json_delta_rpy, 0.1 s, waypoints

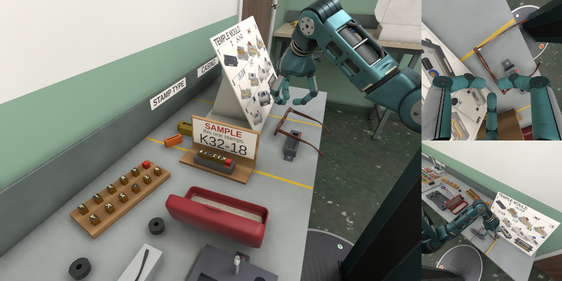R 266 -185 90, 0 0 -100, -21 98 0, 24, tips 0 -21 137, 17 10 137, -17 10 136. Base. Camera 362 455 395, 17 -79 -59, -98 -20 0

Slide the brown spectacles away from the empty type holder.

{"arm": {"position": {"x": 4.6, "y": -2.1, "z": -21.1}, "grip": 0.22, "thumb": {"thumb_x": 0.0, "thumb_y": -3.9, "thumb_z": -0.1}, "index": {"index_x": 4.1, "index_y": 2.5, "index_z": -0.1}, "middle": {"middle_x": -4.1, "middle_y": 2.5, "middle_z": -0.1}}}
